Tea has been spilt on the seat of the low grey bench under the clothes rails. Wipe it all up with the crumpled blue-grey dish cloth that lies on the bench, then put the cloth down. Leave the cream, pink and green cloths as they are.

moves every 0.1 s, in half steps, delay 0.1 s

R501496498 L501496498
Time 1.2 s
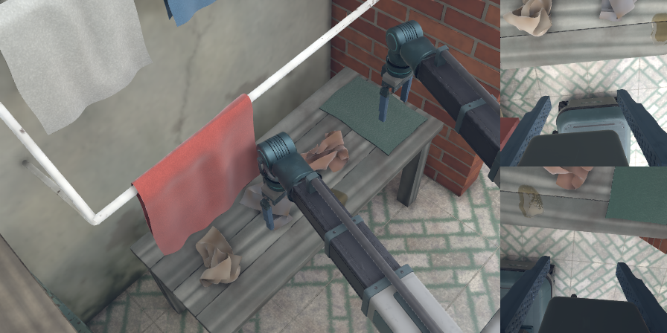C554 R560778488500600500572500569080e569715464 L483778411500600500571500570080e496715390

R501500498 L501500498
R501508498e500510500 L501508498e500510500
R499518497e500522500 L501518498e500522500
R498528499e500532500 L500530500e500532500
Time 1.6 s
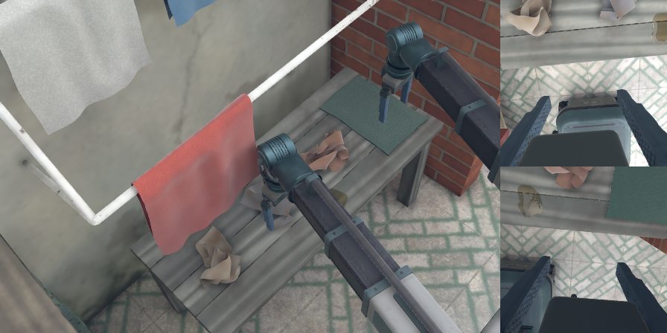C554 R560779488500600500572500569080e569716464 L483779411500600500571500570080e496716390

R500538500e500540500 L500540500e500540500
R501548498e500544500 L501548498e500544500
R501552498e500544500 L501552498e500544500
R501552498e500544500 L499552497e500544500
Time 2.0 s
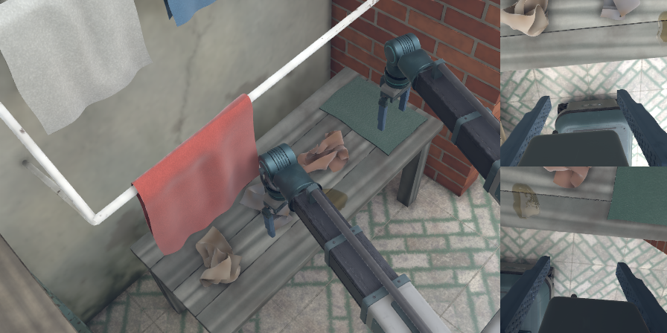C554 R560788488500600500572500569080e569724464 L483788411500600500571500570080e496724390

R501552498e500542500 L499554497e500542500
R501552498e500542500 L501552498e500542500
R499554497e500542500 L501554498e500542500
R499554497e500542500 L501554498e500542500
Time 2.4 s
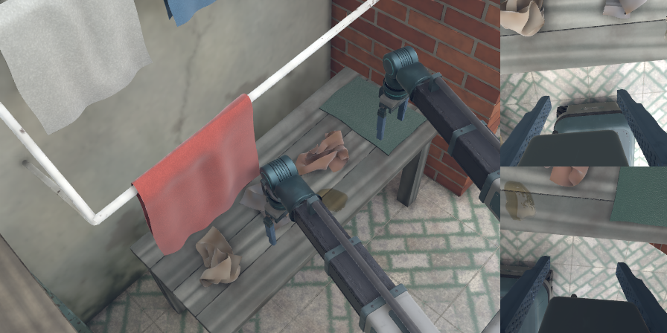C554 R560798488500600500572500569080e569734464 L483798411500600500571500570080e496734390

R501552498e500542500 L501554498e500542500
R500552500e500542500 L500552500e500542500
R500552500e500542500 L500554500e500542500
R501554498e500542500 L501554498e500542500
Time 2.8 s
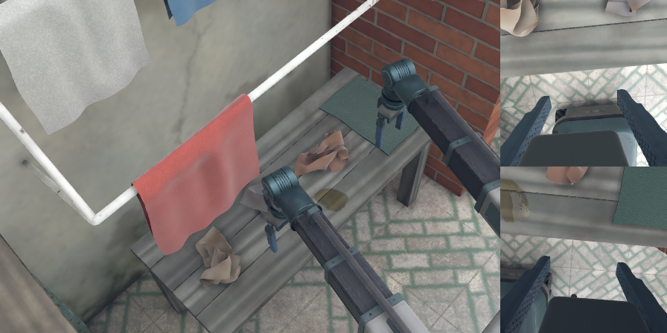C554 R560808488500600500572500569080e569744464 L483808411500600500571500570080e496744390

R501554498e500542500 L501554498e500542500
R501552498e500542500 L501552498e500542500
R501552498e500542500 L501552498e500542500
R501552498e500542500 L501554498e500542500
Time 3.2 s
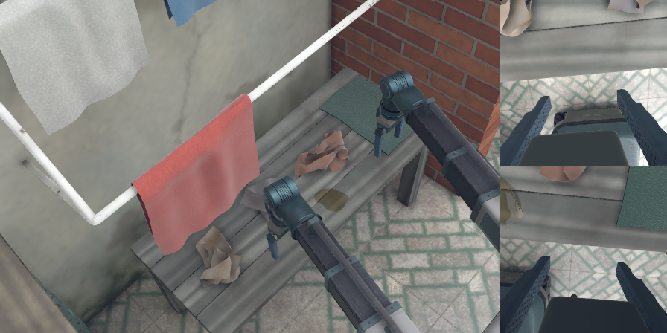C554 R560818488500600500572500569080e569754464 L483818411500600500571500570080e496754390

R500550500e500542500 L500550500e500542500
R500542500e500542500 L498542499e500542500
R499530497e500534500 L499530497e500534500
R499514497e498518499 L501514498e500518500
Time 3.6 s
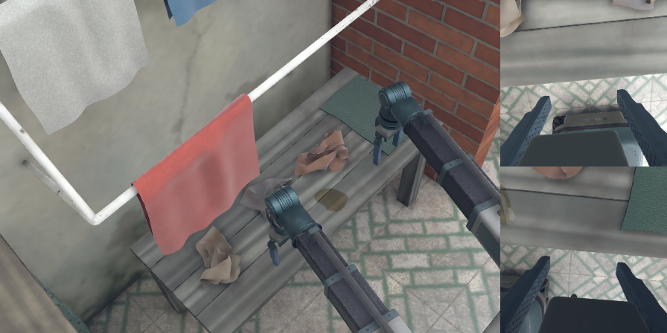C554 R560828488500600500572500569080e569764464 L483828411500600500571500570080e496764390

hold
hold
hold
hold
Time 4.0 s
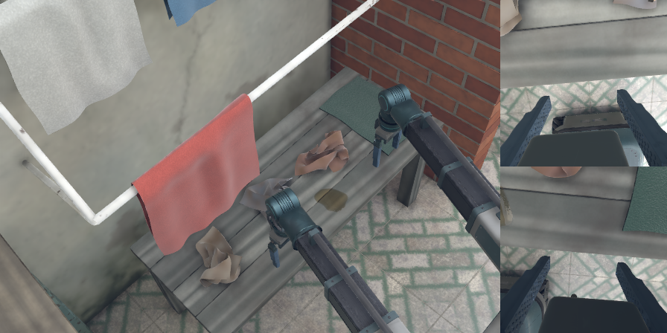C554 R560829488500600500572500569080e568766464 L483829411500600500571500570080e496766390

R512496493 L502496537
R521496488502500501500 L504496578
R525498486 L503498593
R525496486 L498498590
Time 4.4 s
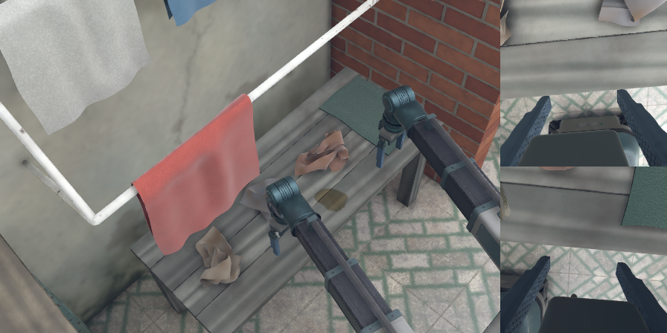C554 R563829486500600500572500569080e571766463 L484829422500600500571500570080e496766398

R525496486 L492496590
R525496486 L490496589
R525496486 L484496588
R523496485 L479496588502502501500
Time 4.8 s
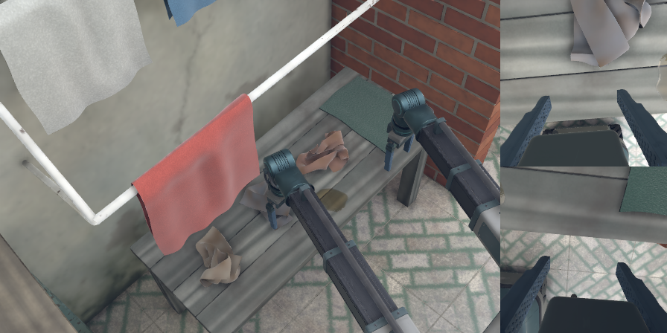C554 R569829483500600500572500569080e576766459 L482829442500600499571501570080e494766418

R523496485 L476496586
R525496486 L472496584
R525496486 L468496584
R522496486 L468496578
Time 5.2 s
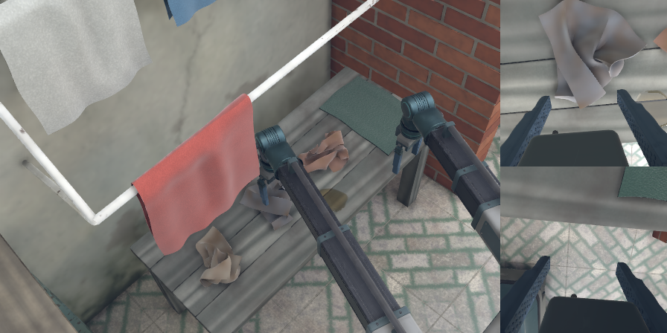C554 R574829480500600500572500569080e580766456 L476829462500600500572501569080e488766437

R513496491 L482496547
L494496513
hold
hold
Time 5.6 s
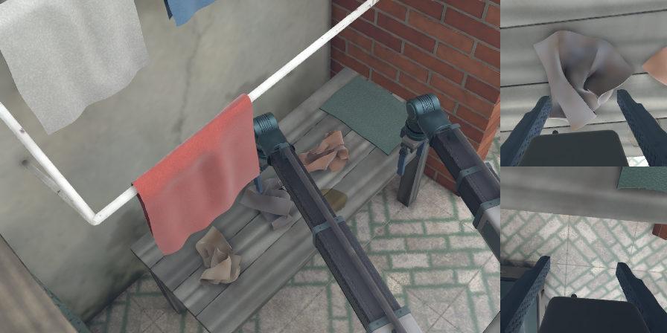C554 R576829479500600500572500569080e583766454 L472829470500600500572500569080e484766448

hold
hold
R501500498 L501500498
R501512498e497516501 L501512498e499516502
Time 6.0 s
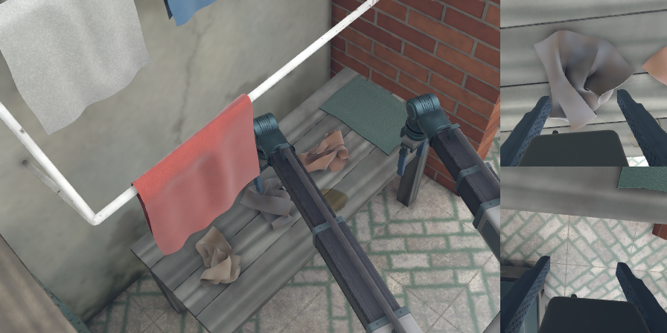C554 R576829479500600500572500569080e583766454 L472829470499600500572500569080e484766448

R500528500e497532501 L501528498e499532502
R500542500e497540501 L500542500e499540502
R501552498e497544501 L500552500e499544502
R501552498e498544499 L501552498e499544502
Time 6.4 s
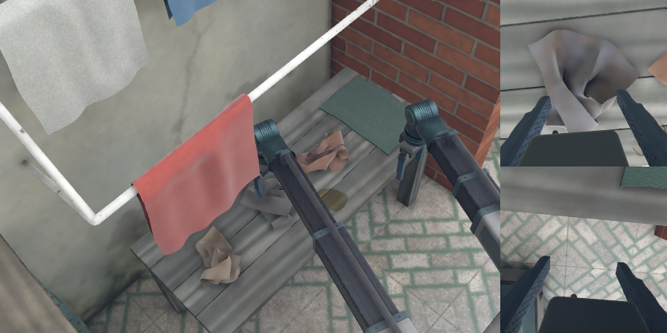C554 R576837479500600500572500569080e583772454 L472837470499600500572500569080e484772448

R501550498e497542501 L501550498e500542500
R498552499e497542501 L501552498e499542502
R498548499e497542501 L498548499e497542501
R501538498e498542499 L498538499e497542501
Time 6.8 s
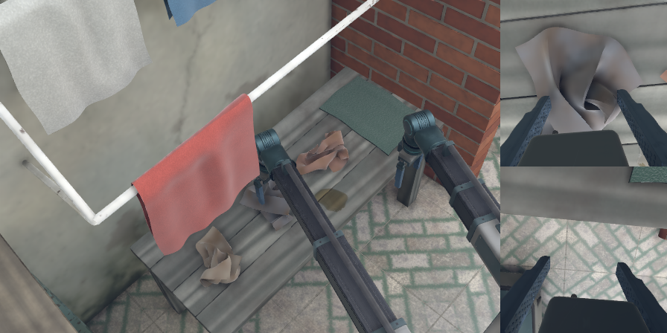C554 R576847479500600500572500569080e583783454 L472847470499600500572500569080e484783448

hold
L501500498
hold
hold
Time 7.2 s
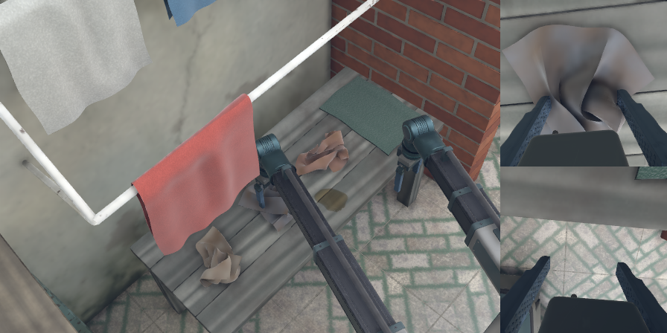C554 R576851479500600500572500569080e583788454 L472851470499600500572500569080e484788448

hold
L501496498500500500490
L501496498500500500490
L500496500500500500490
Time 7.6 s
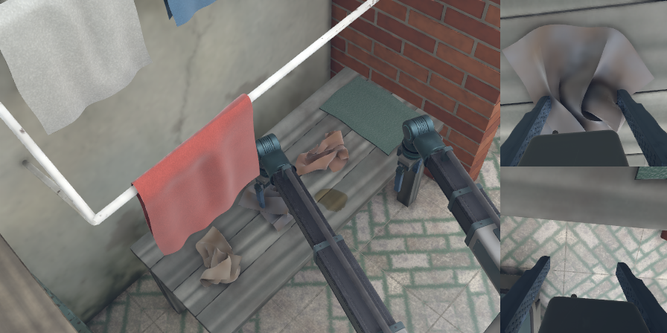C554 R576851479500600500572500569080e583788454 L472851470499600500572500569080e484788448

hold
hold
L499496497500500500490
L499496497500500500490
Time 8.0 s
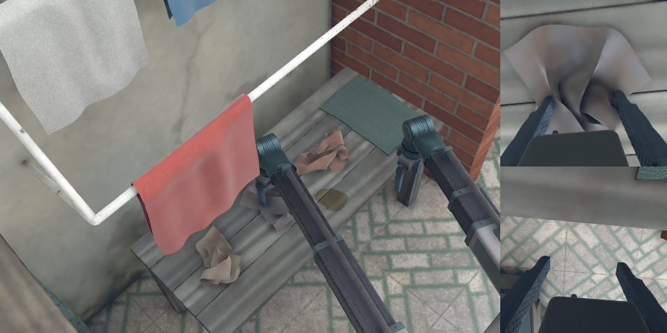C554 R576851479500600500572500569080e583788454 L472851470499600500572501569063e484788448

L501496498500500500490
L501496498500500500490
L500496500500500500490
L500496500502500501490
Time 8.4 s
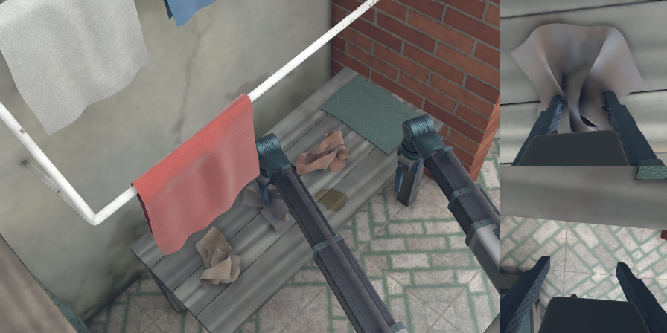C554 R576851479500600500572500569080e583788454 L472851470500600500572501569043e484788448

L501496498502500501490
L501496498500500500490
L500496500500500500490
L498496499500500500490
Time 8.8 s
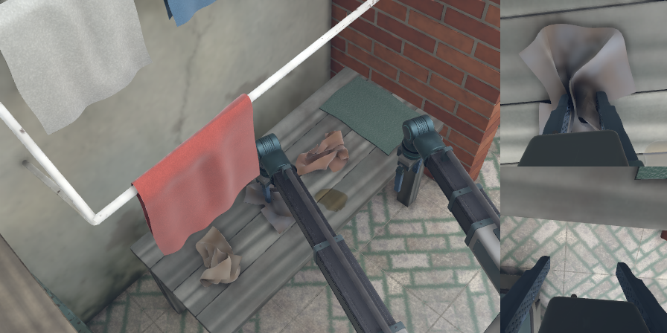C554 R576851479500600500572500569080e583788454 L472851470499600500572501569024e484788448

L499496497500500500490
L501496498500500500490
L501496498500500500494
L500496500500500500494
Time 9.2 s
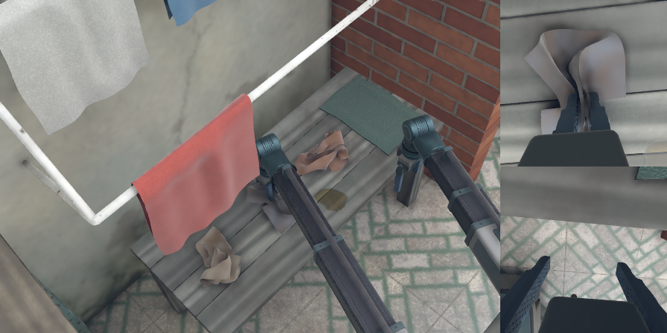C554 R576851479500600500572500569080e583788454 L472851470499600500572501569006e484788448

hold
hold
hold
L499496497501500498490
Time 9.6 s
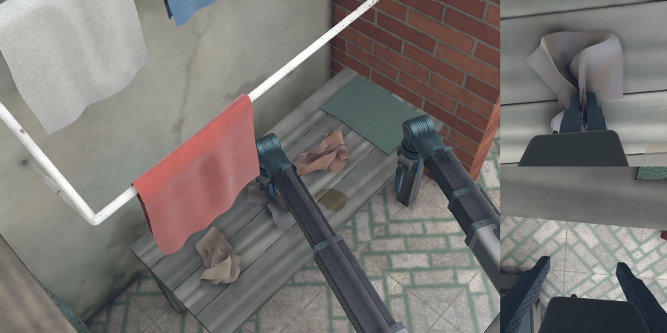C554 R576851479500600500572500569080e583788454 L472851470499600500572501569006e484788448

hold
hold
hold
hold
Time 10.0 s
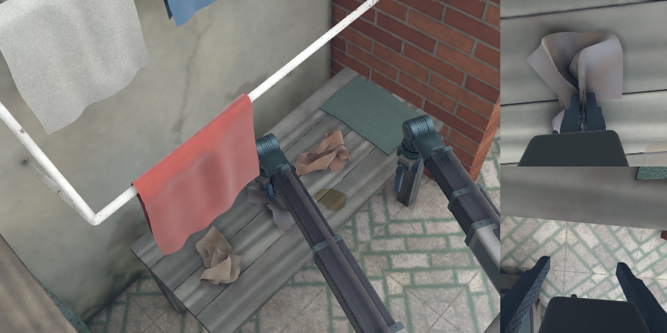C554 R576851479500600500572500569080e583788454 L472851470500600500572500569005e483788448

L541496484
L580496468
L589496459
L579496461
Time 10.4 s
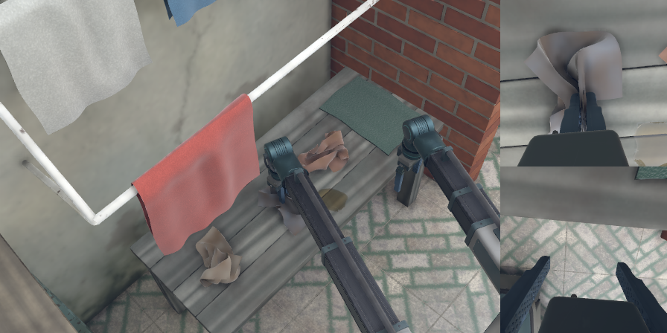C554 R576851479500600500572500569080e583788454 L483851466500600500572500569005e491788444

L569496465500500500500
L564496469
L560496474
L558498477
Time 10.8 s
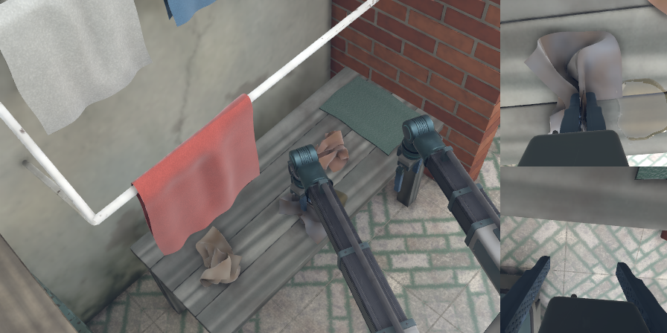C554 R576851479500600500572500569080e583788454 L499851459499600500572500569005e506788436

L559498480
L563498486
L562498492
L562498501
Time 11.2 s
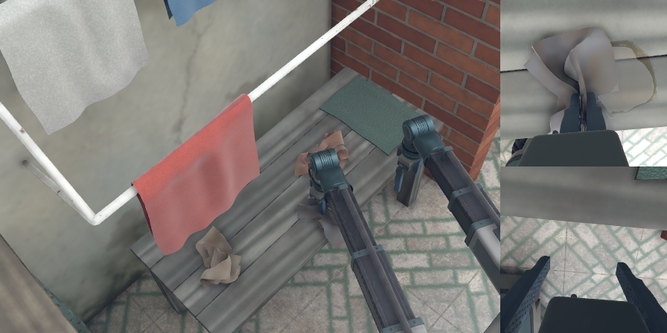C554 R576851479500600500572500569080e583788454 L512851455499600500572500569005e518788431

L559498511
L557498521
L548498535
L535498546
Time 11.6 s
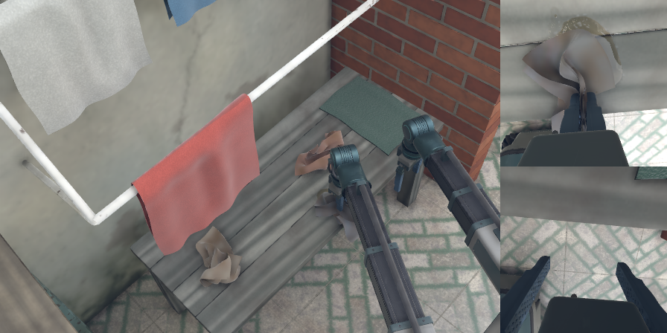C554 R576851479500600500572500569080e583788454 L525851459499600500572501569005e529788433

L516498554
L496498558
L478498554
L463498544
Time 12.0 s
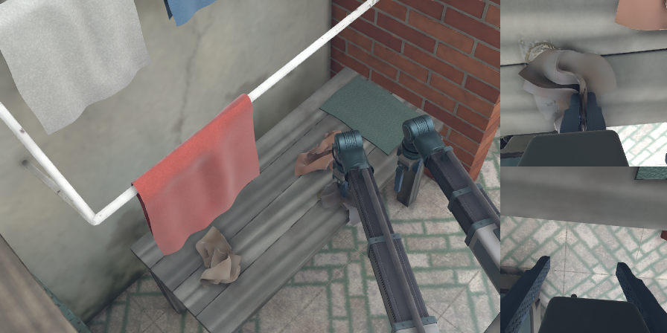C554 R576851479500600500572500569080e583788454 L527851471500600499572501569005e532788445

L447496527
L439496510
L444496488
L450496466
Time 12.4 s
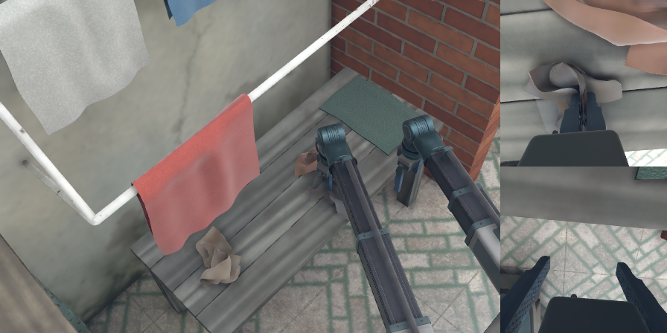C554 R576851479500600500572500569080e583788454 L515851476500600500572500569005e523788452

L466496447
L483496438
L506496434
L524496438
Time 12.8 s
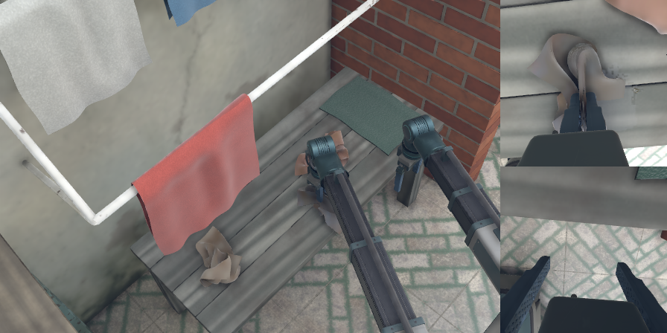C554 R576851479500600500572500569080e583788454 L509851465500600500572500569005e516788442

L547496463
L563498495
L566498524
L560498545
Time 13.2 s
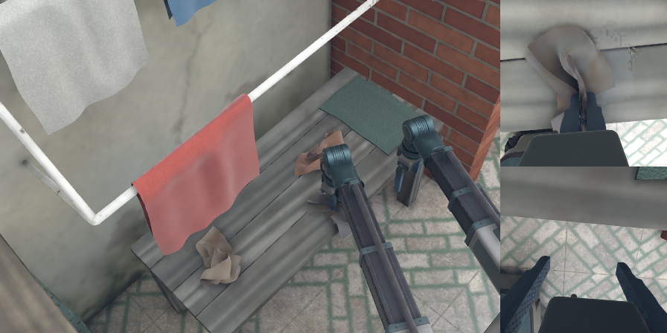C554 R576851479500600500572500569080e583788454 L520851459499600500572501569005e525788434

L553498555
L544498555
L528498552
L510498547
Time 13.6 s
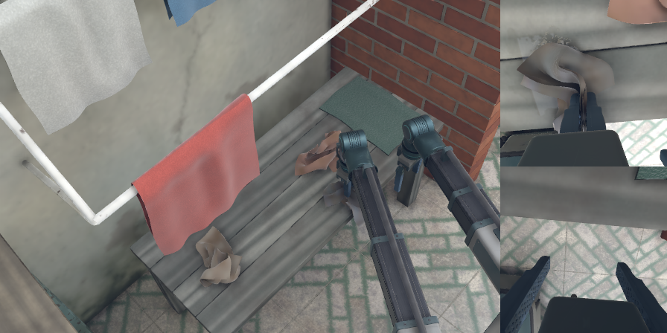C554 R576851479500600500572500569080e583788454 L531851471499600499572501569005e535788445

L483498530
L458496508
L441496484
L436496466
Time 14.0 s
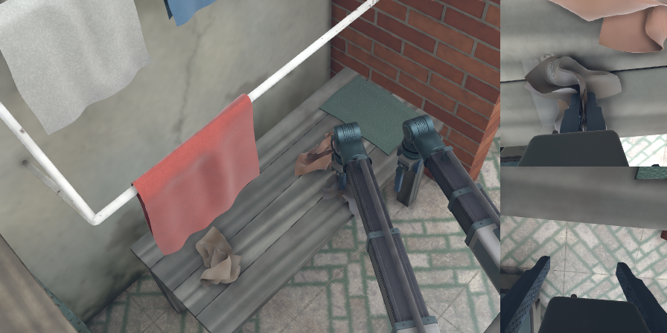C554 R576851479500600500572500569080e583788454 L524851475500600500572500569005e529788451

L429496454
L422496450
L412496457
L405498467
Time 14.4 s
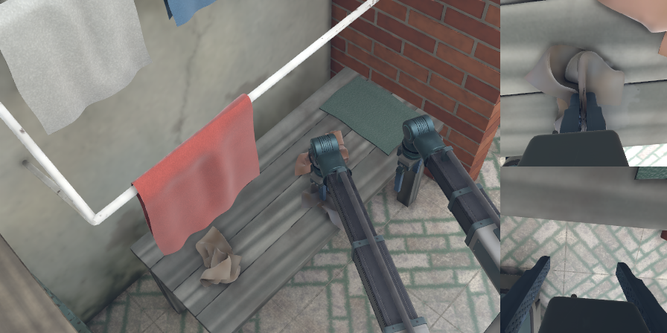C554 R576851479500600500572500569080e583788454 L509851466500600500572500569005e518788444

L401498474
L401498480
L401498480
L410498480
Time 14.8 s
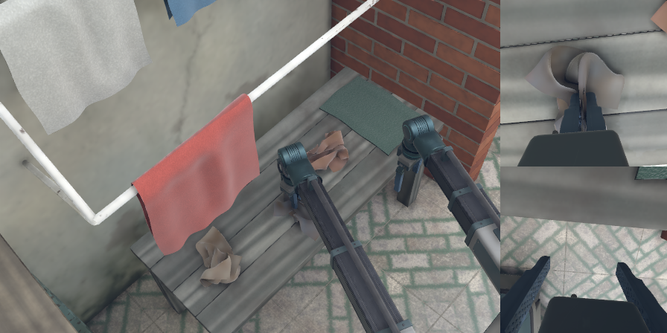C554 R576851479500600500572500569080e583788454 L487851461500600500572500569005e500788439

L445496484
L483496494
hold
hold
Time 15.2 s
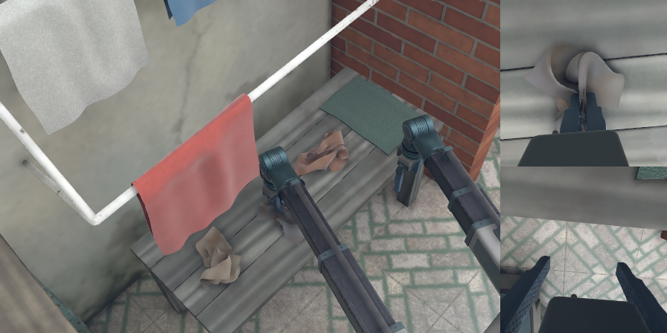C554 R576851479500600500572500569080e583788454 L477851459500600500572500569005e489788437

hold
L500496500500500500540
L500496500500500500540
L501496498502500501540
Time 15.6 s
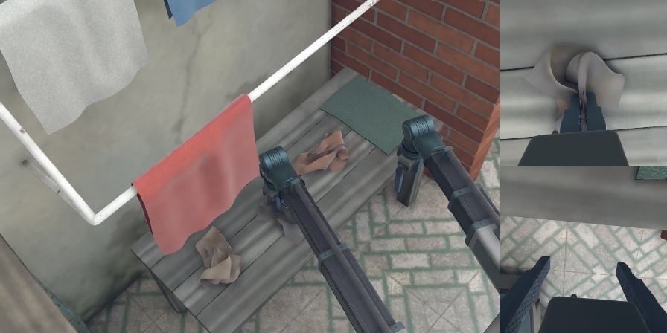C554 R576851479500600500572500569080e583788454 L477851459500600500572500569005e489788437

L499496497502500501540
L499496497500500500540
L500496500500500500540
L500496500500500500535
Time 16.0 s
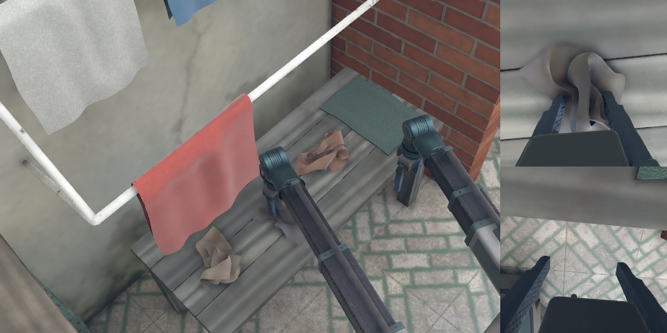C554 R576851479500600500572500569080e583788454 L477851459500600500572500569045e489788436

hold
hold
L501496498
hold
